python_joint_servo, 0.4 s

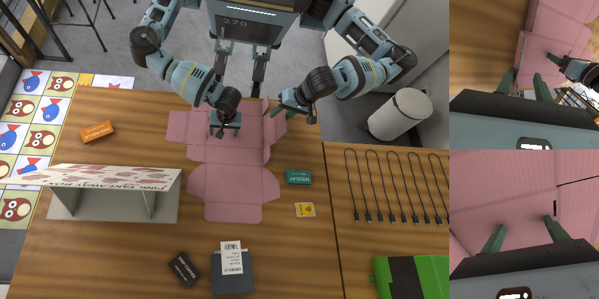R joints 116 15 -98 89 85 -81 68, 510 -24 15, 0 0 -100, 12 -99 0, 80. L joints 114 51 -79 116 -84 79 -110, 469 161 132, 3 -34 -94, 11 -93 34, 40. Torso joints 357. Base. Camera 984 -17 889, -42 1 -91, -15 99 8
right.servo_j([2.019, 0.257, -1.712, 1.546, 1.487, -1.405, 1.184])
right.gripper.move(0.080)
left.servo_j([1.996, 0.894, -1.376, 2.019, -1.460, 1.372, -1.916])
left.gripper.move(0.040)
torso.move(0.357)
base.move(0.000, 0.000, 0.000)

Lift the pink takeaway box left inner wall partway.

right.servo_j([2.007, 0.251, -1.725, 1.534, 1.477, -1.398, 1.182])
left.servo_j([2.055, 0.918, -1.318, 2.003, -1.375, 1.452, -1.935])
